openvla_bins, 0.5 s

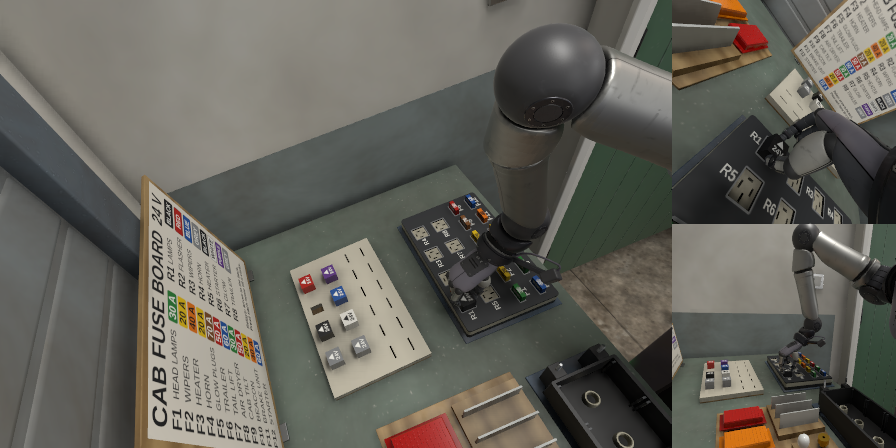R 249 143 714, 19 62 76, -93 36 -6, 12, tips 12 22 104, 13 56 105, 6 37 53, -8 36 47. Base. Camera 737, -19 -61 -77

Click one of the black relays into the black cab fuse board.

125 122 121 128 128 128 52 125 100 139 124 156 140 128 128 128 128 128 128 128 128 128
